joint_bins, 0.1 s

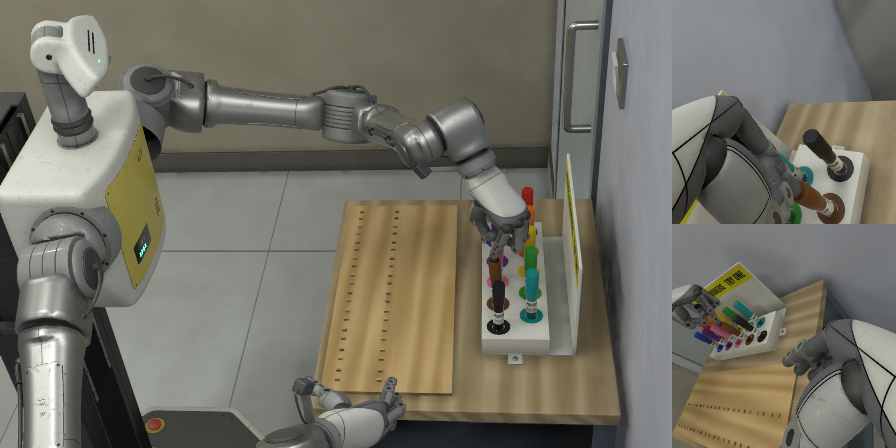R joints 11 72 -5 92 -51 67 -154, 519 -346 177, -27 91 -32, 93 16 -34, 104, tips 9 -10 133, 25 112 135, 6 113 135, -11 113 131. L joints 71 25 -45 86 59 -78 19, 737 -32 152, 0 0 -100, -70 71 0, 0, tips 22 -47 87, 20 -45 132, 6 -47 81, -11 -44 72. Torso joints 660. Base. Camera 708 -1314 1269, -14 77 -63, 99 10 -10

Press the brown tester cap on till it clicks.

127 128 129 129 128 128 128 255 128 128 128 128 128 128 128 128 128 128 128 128 130 131 130 131 131 125 128 0 128 128 128 128 128 128 128 128 128 128 128 128 128 128 128 128
